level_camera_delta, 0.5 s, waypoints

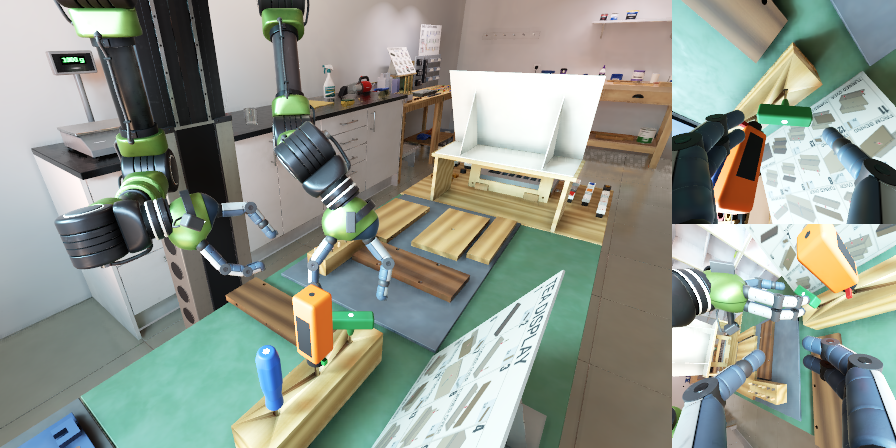R -127 303 499, 85 52 11, -36 72 -60, 41, tips 0 -30 145, 12 28 147, -12 28 147. L 19 363 461, -1 93 -38, 100 0 -1, 86, tips 0 52 146, 12 -51 147, -12 -51 147. Base. Camera 534, -1 46 89, 100 1 0

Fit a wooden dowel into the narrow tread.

R500500500500500500501t500500500i500500500m500500500 L502534486500500500501t500500500i500500500m500499500 B500501500
